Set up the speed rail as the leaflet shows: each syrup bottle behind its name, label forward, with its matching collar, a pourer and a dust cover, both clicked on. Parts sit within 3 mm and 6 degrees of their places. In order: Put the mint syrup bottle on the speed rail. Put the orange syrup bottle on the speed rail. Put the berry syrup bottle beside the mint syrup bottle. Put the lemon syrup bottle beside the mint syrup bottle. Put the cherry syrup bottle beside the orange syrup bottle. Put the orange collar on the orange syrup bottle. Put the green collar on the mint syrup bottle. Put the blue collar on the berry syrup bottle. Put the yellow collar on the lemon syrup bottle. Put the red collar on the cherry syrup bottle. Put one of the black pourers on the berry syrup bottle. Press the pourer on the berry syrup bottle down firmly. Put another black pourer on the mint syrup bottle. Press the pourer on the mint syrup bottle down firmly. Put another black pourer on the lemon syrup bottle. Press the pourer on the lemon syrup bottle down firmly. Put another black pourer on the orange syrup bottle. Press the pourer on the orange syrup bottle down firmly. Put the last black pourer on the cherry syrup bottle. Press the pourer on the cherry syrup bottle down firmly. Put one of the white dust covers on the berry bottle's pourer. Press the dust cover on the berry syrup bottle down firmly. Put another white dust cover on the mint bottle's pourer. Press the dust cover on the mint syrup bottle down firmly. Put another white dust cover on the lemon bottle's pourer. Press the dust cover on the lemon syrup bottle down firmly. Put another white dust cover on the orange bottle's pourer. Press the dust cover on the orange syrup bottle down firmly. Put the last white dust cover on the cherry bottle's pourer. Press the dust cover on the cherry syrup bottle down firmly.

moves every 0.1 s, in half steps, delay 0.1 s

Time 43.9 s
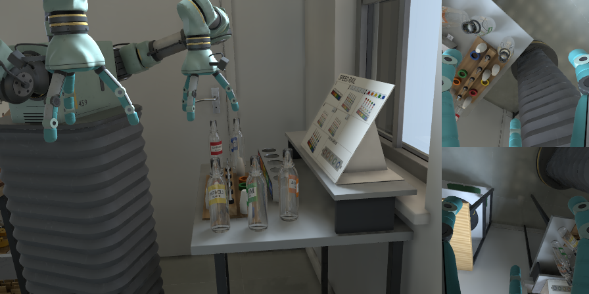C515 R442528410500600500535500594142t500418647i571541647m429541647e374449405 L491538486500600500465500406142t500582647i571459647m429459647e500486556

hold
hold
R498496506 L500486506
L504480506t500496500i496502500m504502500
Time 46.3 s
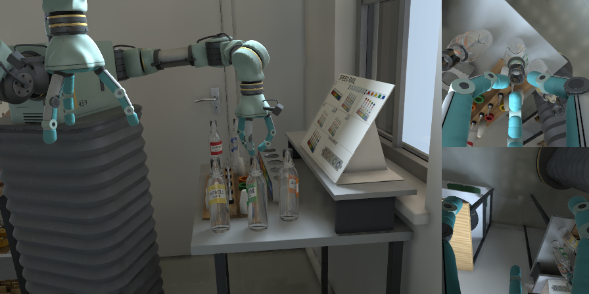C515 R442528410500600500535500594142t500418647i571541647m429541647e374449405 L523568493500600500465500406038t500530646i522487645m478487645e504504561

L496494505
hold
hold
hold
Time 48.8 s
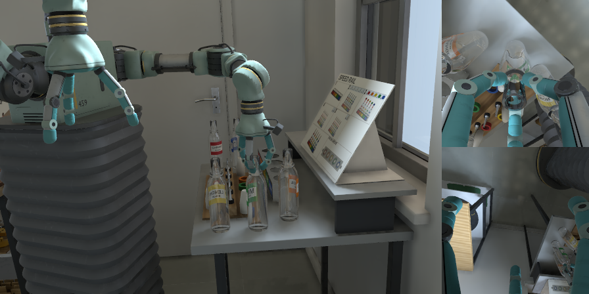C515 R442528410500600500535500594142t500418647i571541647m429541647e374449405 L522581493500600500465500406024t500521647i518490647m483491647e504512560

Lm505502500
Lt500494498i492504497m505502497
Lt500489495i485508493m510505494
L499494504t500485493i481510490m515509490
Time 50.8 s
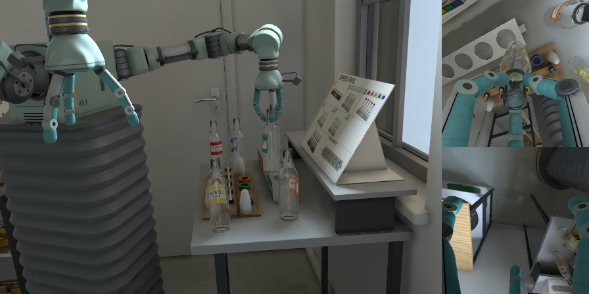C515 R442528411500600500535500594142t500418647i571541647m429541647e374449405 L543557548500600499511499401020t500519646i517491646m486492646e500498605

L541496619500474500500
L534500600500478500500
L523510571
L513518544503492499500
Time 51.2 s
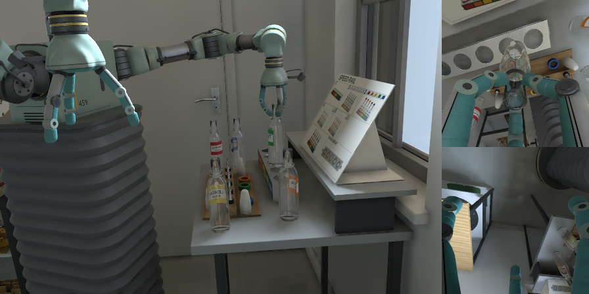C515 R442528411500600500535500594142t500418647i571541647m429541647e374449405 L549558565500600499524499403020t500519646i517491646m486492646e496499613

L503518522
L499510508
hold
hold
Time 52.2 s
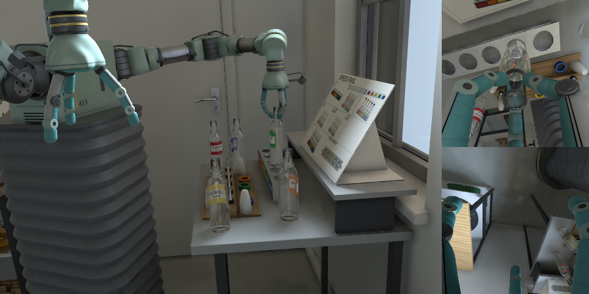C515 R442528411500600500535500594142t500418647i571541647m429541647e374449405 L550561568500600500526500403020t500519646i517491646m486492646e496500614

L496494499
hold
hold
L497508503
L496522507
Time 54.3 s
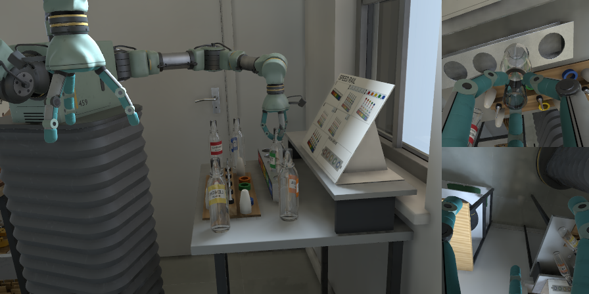C515 R442528411500600500535500594142t500418647i571541647m429541647e374449405 L549580568500600500525500403024t500521647i518490647m484492646e496510615

Lt500504500i503498500m497498500
Lt500505500i504497500m494496500
hold
Lm496497500
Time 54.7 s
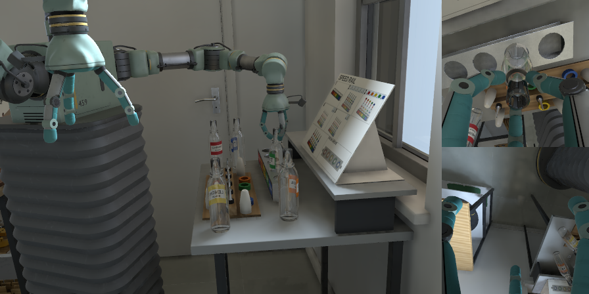C515 R442528411500600500535500594142t500418647i571541647m429541647e374449405 L549579568500600500526500403034t500526647i522488647m480489646e496510615

hold
L497494501
L497482501
L498462499
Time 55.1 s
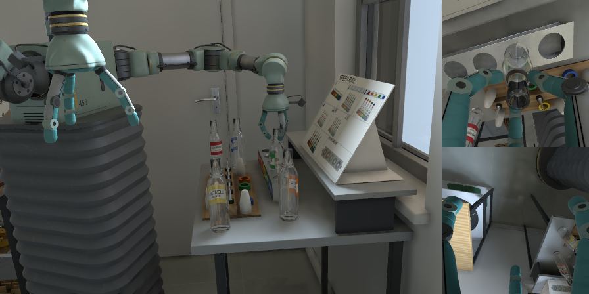C515 R442528411500600500535500594142t500418647i571541647m429541647e374449405 L549579568500600500525500403038t500527647i523487647m477486646e496510615

L497432495
L496406486t500502500i502499500m498499500
L496390461
L495390433t500502500i502499500m498499500
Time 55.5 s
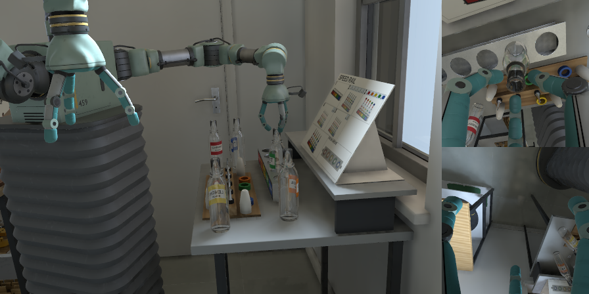C515 R442528411500600500535500594142t500418647i571541647m429541647e374449405 L549567567500600500526500403040t500529647i524486647m476486646e496504614

L492412396
L493440369
L491472349
L492496341
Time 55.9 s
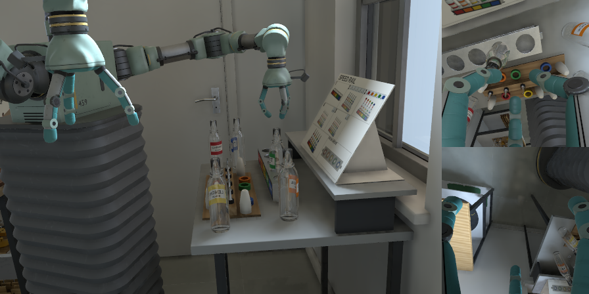C515 R442528411500600500535500594142t500418647i571541647m429541647e374449405 L549556549500600500526500403043t500529647i525485647m475485646e501498601

L490512339
L490522341
L491528349
L492532360
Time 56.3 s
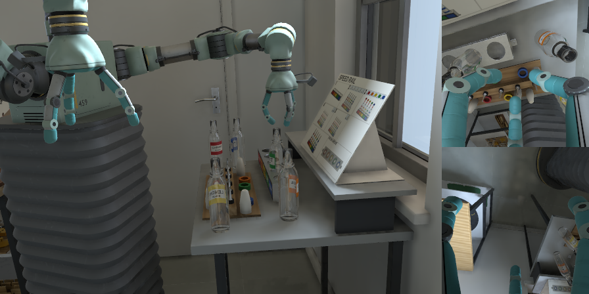C515 R442528410500600500535500594142t500418647i571541647m429541647e374449405 L548559523500600501526501403043t500530647i525485647m475485646e505499580

L492536379498500499500
L492536403
L494538435
L497536465
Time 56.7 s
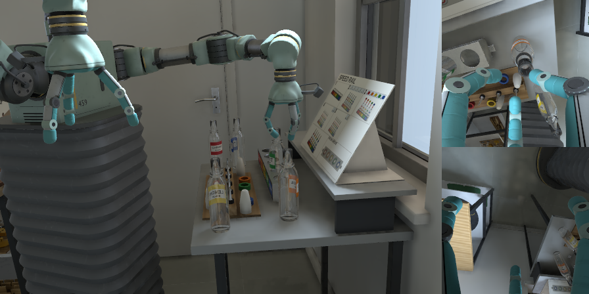C515 R442528410500600500535500594142t500418647i571541647m429541647e374449405 L547565506500600500526500403043t500530647i525485647m475485646e504503563

L497526489
hold
hold
hold
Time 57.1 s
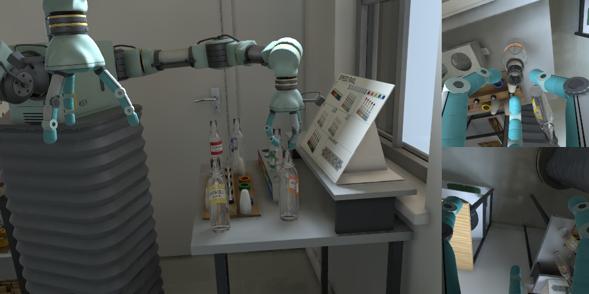C515 R442528411500600500535500594142t500418647i571541647m429541647e374449405 L547568504500600500526500403043t500530647i525485647m475485646e504505561

hold
hold
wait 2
L498498506
hold
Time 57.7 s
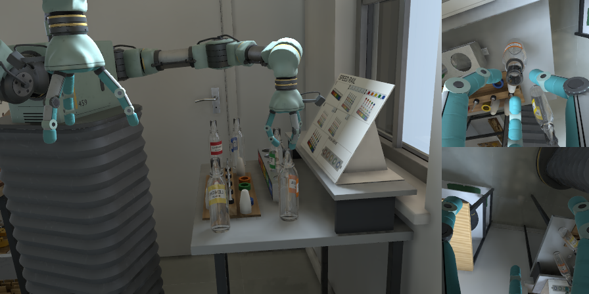C515 R442528410500600500535500594142t500418647i571541647m429541647e374449405 L547568504500600500526500403043t500530647i525485647m475485646e504505561

L498498506
hold
hold
L497510503
L497526503
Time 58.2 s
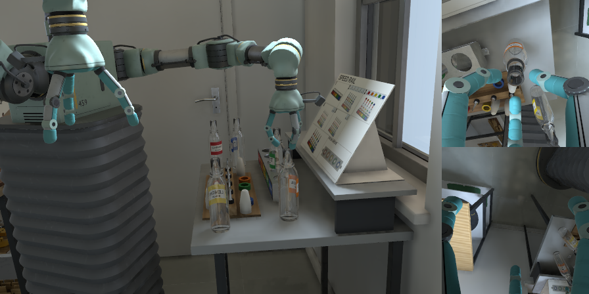C515 R442528410500600500535500594142t500418647i571541647m429541647e374449405 L547569504500600500525500403043t500530647i525485647m475485646e504506561

Re508500501 L497546503e499540491
L497558503
L497556503
L497546503t500496500i496502500m503502500
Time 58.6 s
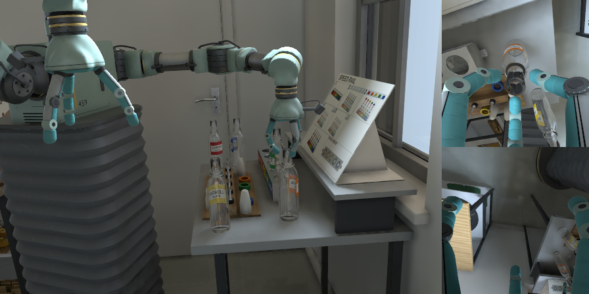C515 R442528410500600500535500594142t500418647i571541647m429541647e374449405 L547577504500600500525500403043t500530647i525485647m475485646e504511561

L497528503t500495500i495503500m504502500
Lt500495500i495503500m504502500
Lt500495500i495503500m504502500
Lt500495500i495503500m504503500
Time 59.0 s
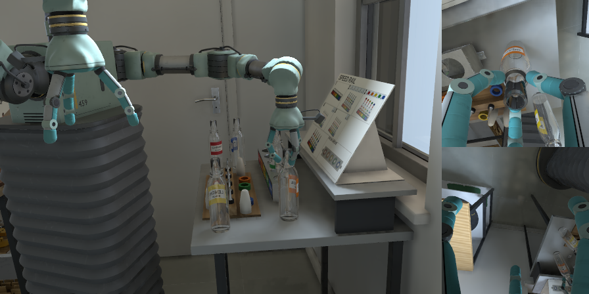C515 R442528410500600500535500594142t500418647i571541647m429541647e374449405 L547581504500600500525500403031t500524647i520489647m479488647e504514561

Lt500495500i495503500m504503500
Lt500495500i495503500m504503500
Lt500500499i499500499m504502500
Lt500497499i496503498m503501499
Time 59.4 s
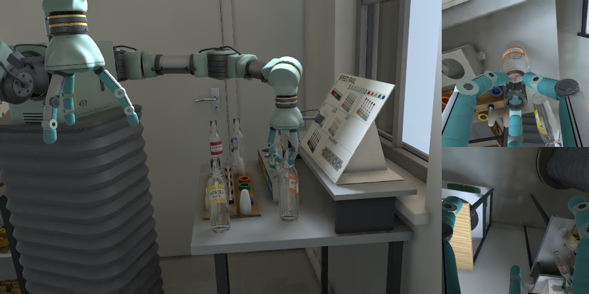C515 R442528410500600500535500594142t500418647i571541647m429541647e374449405 L547581504500600500525500403024t500520647i517490648m482490647e504514561

Lt500492497i489507495m508505496
Lt500489496i486508493m511506494
hold
L497494503
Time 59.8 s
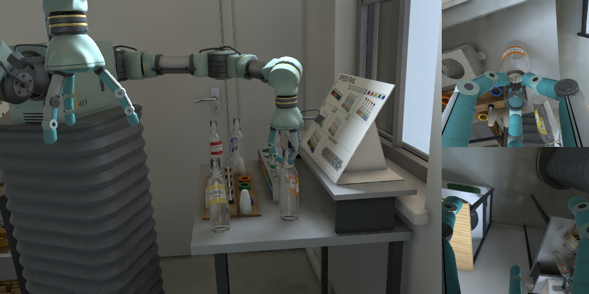C515 R442528410500600500535500594142t500418647i571541647m429541647e374449405 L547581504500600500526500403022t500519647i516491647m483491646e504514561

L497482503
L494462506500498500500
L483436520500484500500i487508493m511507494
L467418537500466500500t500489495i485509492m513508493
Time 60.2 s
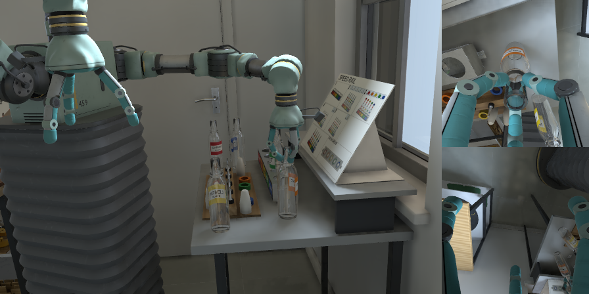C515 R442528410500600500535500594142t500418647i571541647m429541647e373449405 L546577505500600500527500404022t500519647i516491647m484491646e504511562

L448414567500440500500t500487494i483510491m514509492
L436420592500418500500m515509492
L432432615500402500500
L434446628500394500500
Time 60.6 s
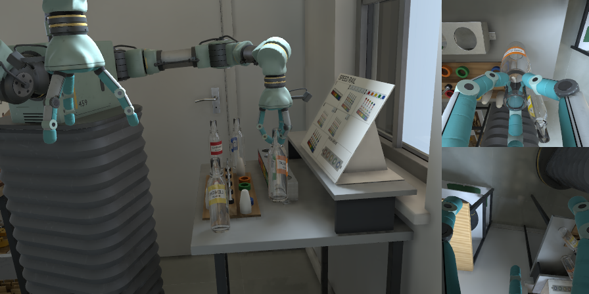C515 R442528410500600500535500594142t500418647i571541647m429541647e373449405 L538565516500600500560500420021t500519646i516491647m484491646e505505580

L444454637499392502500e478502642
L453462642499392502500e472510636
L464468648499392502500
L472470649501392503500
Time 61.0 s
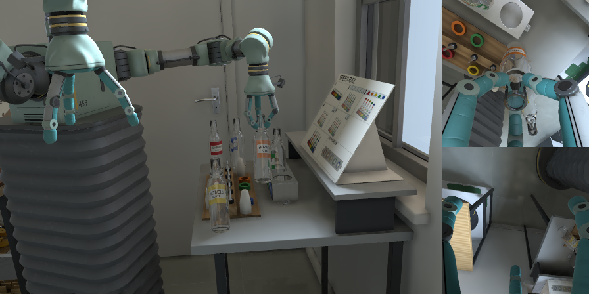C515 R442528411500600500535500594142t500418647i571541647m429541647e374449405 L530559538500600499594499466021t500519646i516491647m484491646e501506602

L481472652502392501500
L492476651501392503500
L502478652500392500500
L511480651500392500500
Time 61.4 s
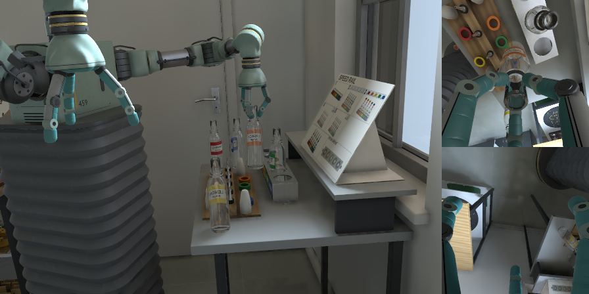C515 R442528411500600500535500594142t500418647i571541647m429541647e374449405 L529555561500600500597500524021t500519646i516491647m484491646e493506621

L522484650500394500500
L529486647501394503500
L543488645502394501500
L551490639502392501500
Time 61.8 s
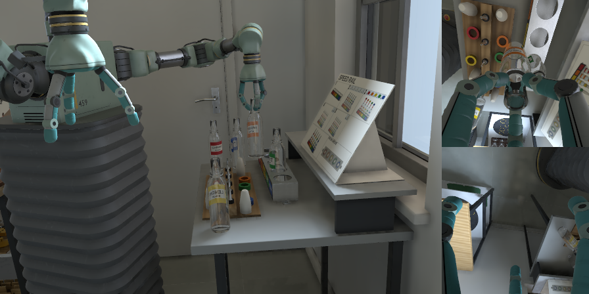C515 R442528411500600500535500594142t500418647i571541647m429541647e374449405 L533553584500600499568501573021t500519646i516491647m484491646e484507634

L562496632500392500500
L567504621500396500500
L567516602500410500500
L560524579503428499500
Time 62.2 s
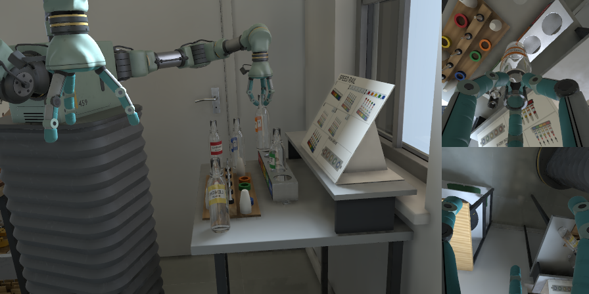C515 R442528411500600500535500594142t500418647i571541647m429541647e374449405 L544554604499600499518501598021t500519646i516491647m484491646e482508636

L542532550503454499500
L525532525
L509524509
hold
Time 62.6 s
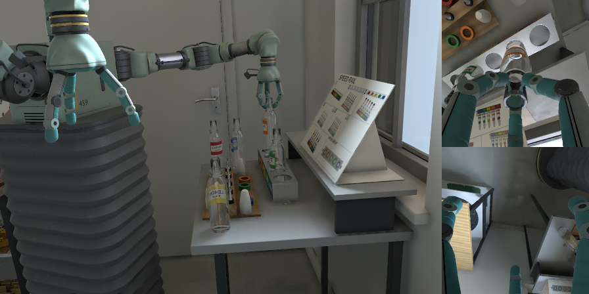C515 R442528411500600500535500594142t500418647i571541647m429541647e374449405 L550560611500600500498500600021t500519646i516491647m484491646e483510634

hold
hold
hold
hold
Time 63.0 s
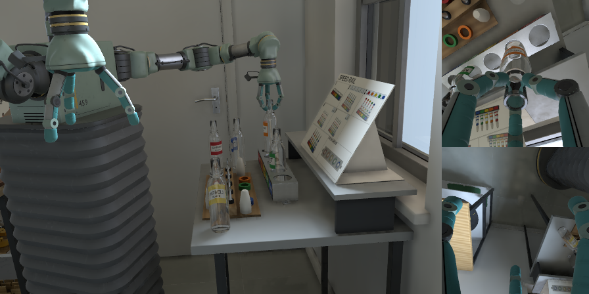C515 R442528411500600500535500594142t500418647i571541647m429541647e374449405 L550561611500600500498500600021t500519646i516491647m484491646e483511634

hold
hold
L496494494
hold
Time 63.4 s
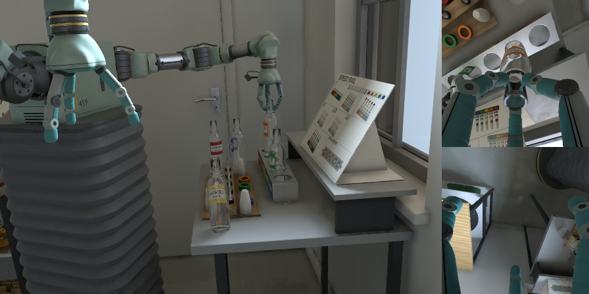C515 R442528411500600500535500594142t500418647i571541647m429541647e374449405 L550561611500600500498500600021t500519646i516491647m484491646e483511634

hold
hold
hold
L497496497500490500500
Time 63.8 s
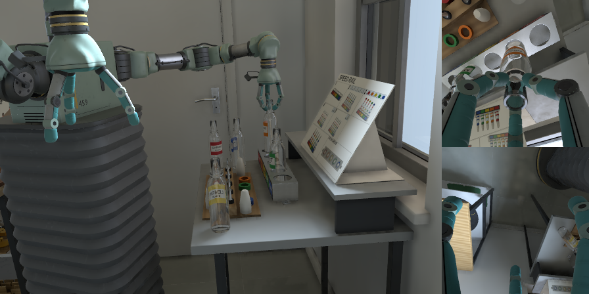C515 R442528411500600500535500594142t500418647i571541647m429541647e374449405 L550561610500600500498500600021t500519646i516491647m484491646e483511634

L497496495500482500500
L496506494500482500500
L497514495
L497524497
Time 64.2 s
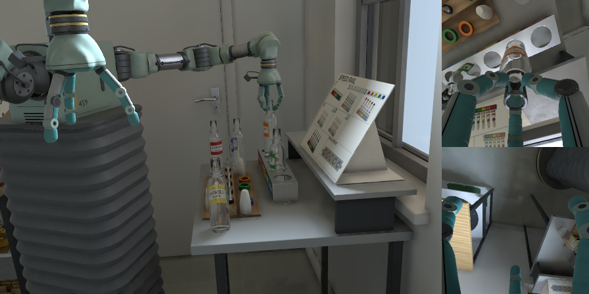C515 R442528411500600500535500594142t500418647i571541647m429541647e374449405 L550562610500600500490500600021t500519646i516491647m484491646e484511634

L496528499m514510492
L496536499
L496546499
L496558499
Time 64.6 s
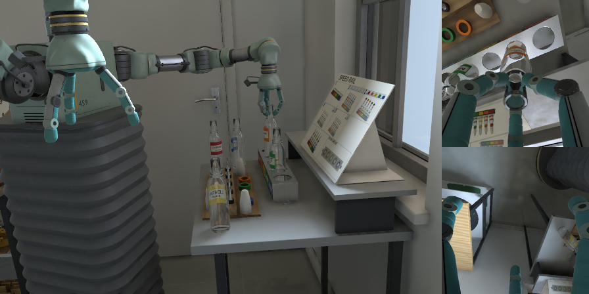C515 R442528411500600500535500594142t500418647i571541647m429541647e374449405 L550568610500600500490500599021t500519646i516491647m484491646e483514634

L496564499
L496558499
L498546499
L498526499
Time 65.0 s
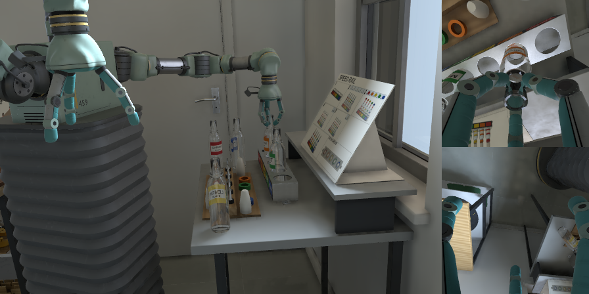C515 R442528411500600500535500594142t500418647i571541647m429541647e374449405 L550578610500600500490500599021t500519646i516491647m484491646e483519634

hold
L496500499
hold
hold
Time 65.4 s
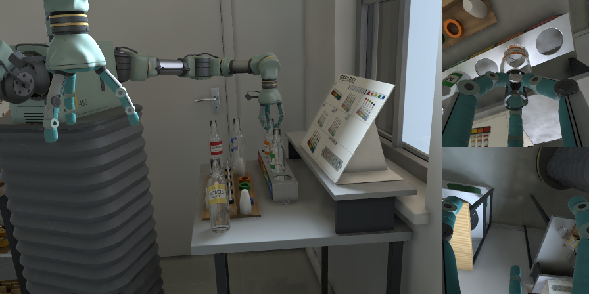C515 R442528411500600500535500594142t500418647i571541647m429541647e374449405 L550580610500600500490500599021t500519646i516491647m484491646e483520634

hold
L496496499t500493497i491505496m507505496
Lt500501500i499500500m501500500
Lt500502500i501499500m499499500
Lt500502500i502499500m498499500
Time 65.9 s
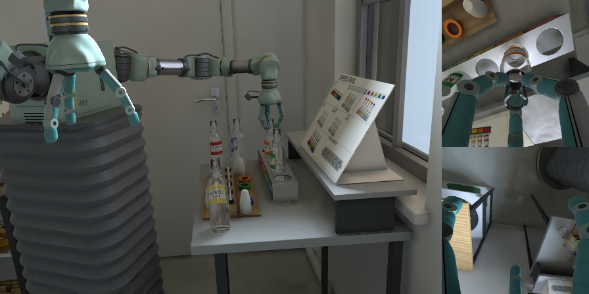C515 R442528411500600500535500594142t500418647i571541647m429541647e374449405 L549579609500600500490500599025t500521647i517490647m482490647e483520634

Lt500503500i503498500m497498500
Lt500506500i507496500m494497500
Lm495497500
Li504498499m497498500
Lm499499500
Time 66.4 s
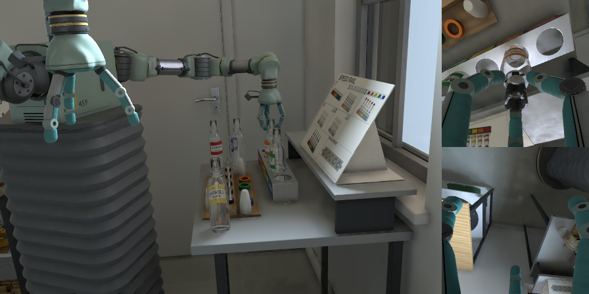C515 R442528411500600500535500594142t500418647i571541647m429541647e374449405 L549579609500600500490500599037t500527647i523487647m477487647e483520634

hold
L498488499
L498472499
L496442501
L492410504
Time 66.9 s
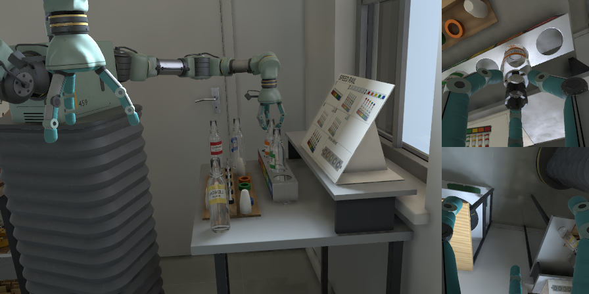C515 R442528411500600500535500594142t500418647i571541647m429541647e374449405 L550578609500600500490500599039t500527647i524486646m476487647e483518634

L479388514500502500500t500502500i502499500m498499500
L460382527500508500500
L430402544500518500500
L401438562500530500500
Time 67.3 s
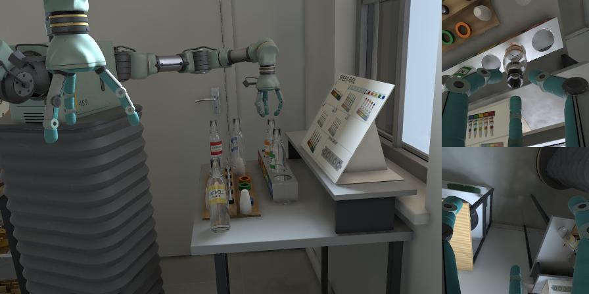C515 R442528411500600500535500594142t500418647i571541647m429541647e374449405 L546562612500600500492500600042t500529647i525486646m475486647e480511639

L382482577500538500500
L372516582500542500500
L380536576499538502500
L396546565499532502500
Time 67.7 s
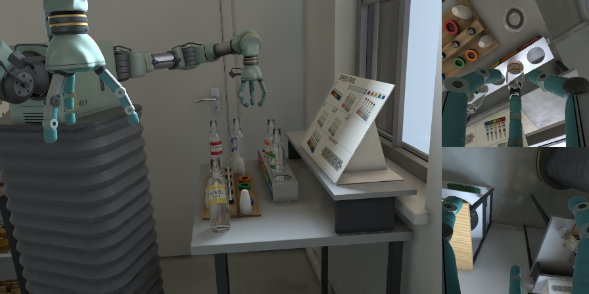C515 R442528411500600500535500594142t500418647i571541647m429541647e374449405 L529559623501600500511500599043t500529647i526485646m474486647e462510653

L424548546499524502500
L453546529
L477536513
L490522505
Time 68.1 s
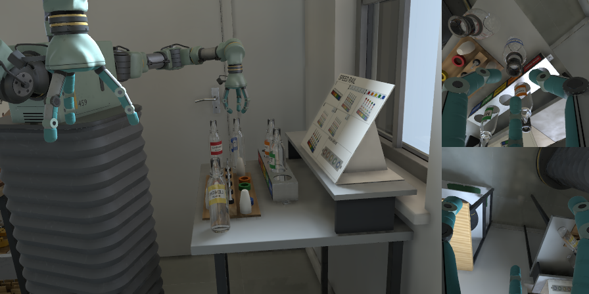C515 R442528411500600500535500594142t500418647i571541647m429541647e374449405 L518566631500600500524500597043t500529647i526485646m474486647e452509658

hold
hold
L496498501
hold
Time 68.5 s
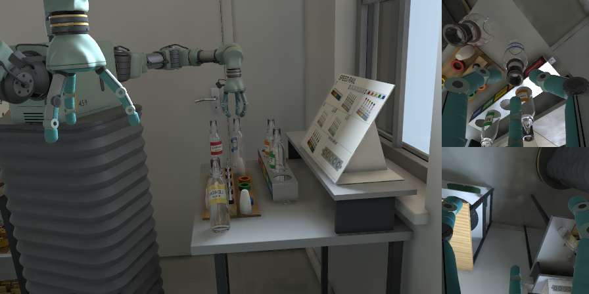C515 R442528411500600500535500594142t500418647i571541647m429541647e374449405 L517569631500600500524500597043t500529647i526485646m474486647e452509658

L496500499
L498510499
L498524499
L498544499
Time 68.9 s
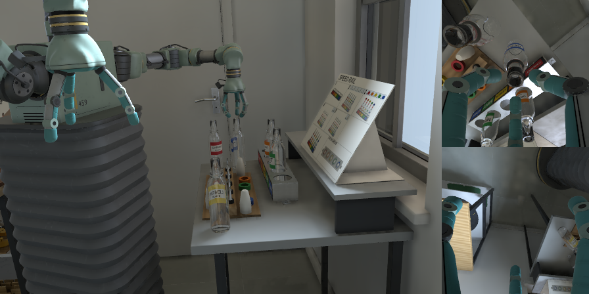C515 R442528411500600500535500594142t500418647i571541647m429541647e374449405 L517570631500600500524500597043t500529647i526485646m474486647e452509658

L497556501
L497554501
L497544501
L496526499
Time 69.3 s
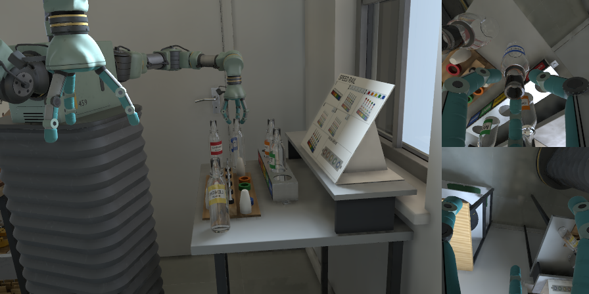C515 R442528411500600500535500594142t500418647i571541647m429541647e374449405 L517578632500600500524500597043t500529647i526485646m474486647e452510658

hold
L497502497
Lt500495500i496502500m504502500
Lm505502500
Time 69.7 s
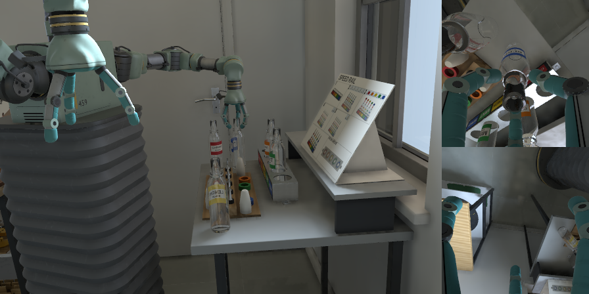C515 R442528411500600500535500594142t500418647i571541647m429541647e374449405 L517581631500600500524500597043t500529647i526485646m474486647e452511658

Lt500494500i496502500m505502500
Lt500495500i496502500m505503500
Lt500495500i496502500m505503500
Lt500495500i496502500m505503500
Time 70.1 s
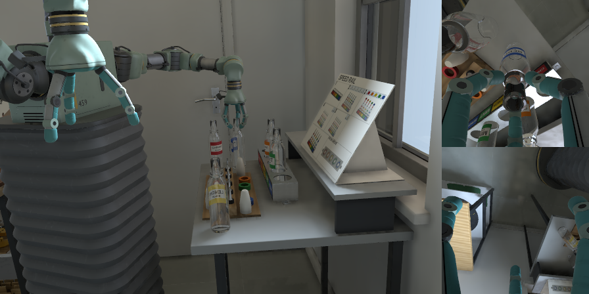C515 R442528411500600500535500594142t500418647i571541647m429541647e374449405 L517581631500600500524500597029t500522647i521488647m480489647e452511658

Lt500495500i496502500m501500500
Lt500497500i496503500
Li499501499m502502499
Lt500494497i494504497m510506496
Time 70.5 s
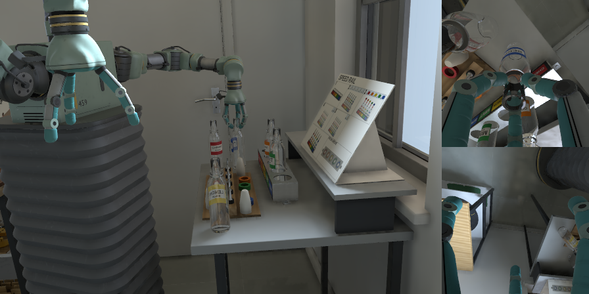C515 R442528411500600500535500594142t500418647i571541647m429541647e374449405 L517581631500600500524500597024t500518647i517490647m481489647e452511658

Lt500490495i489507494m515509493
hold
L498494499m512508494
L498480499i488506494
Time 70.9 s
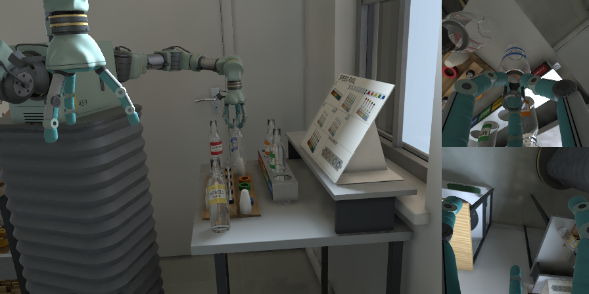C515 R442528411500600500535500594142t500418647i571541647m429541647e374449405 L517581631500600500524500597021t500517647i517490646m484490647e452511658

L496462499m512509493
L492430491501498498500t500490495i487507493m513509493
L484406478501494498500t500489495i486507493m514509492
L473392449500490500500t500488494i485508492m516510491
